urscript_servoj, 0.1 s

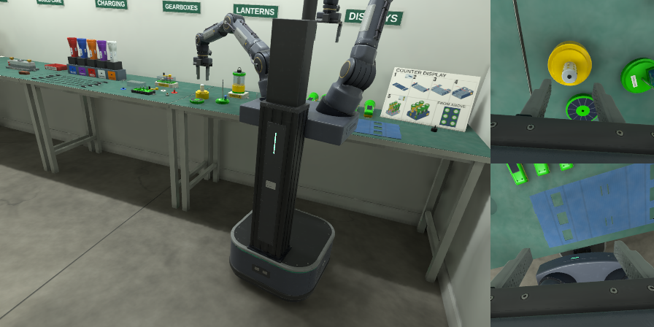R joints -37 30 19 74 -21 93 56, 373 55 1184, 0 0 -100, 0 -100 0, 110. L joints 60 46 -18 44 5 73 -66, 274 761 906, -2 -1 -100, 9 -100 1, 55. Torso joints 529. Base. Camera -1269 -478 1266, 78 45 -43, 52 -85 5
servoj([-0.6388, 0.5305, 0.3259, 1.2971, -0.3643, 1.6297, 0.9783]) # right
rq_move(0) # right
servoj([1.0451, 0.8045, -0.3084, 0.7722, 0.0891, 1.2686, -1.1496]) # left
rq_move(128) # left
set_torso([0.529])
set_base([0.000, 0.000, 0.0000])

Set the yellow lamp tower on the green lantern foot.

servoj([1.0602, 0.8315, -0.3080, 0.7631, 0.1144, 1.2401, -1.0960]) # left
set_base([0.000, 0.000, 0.0002])
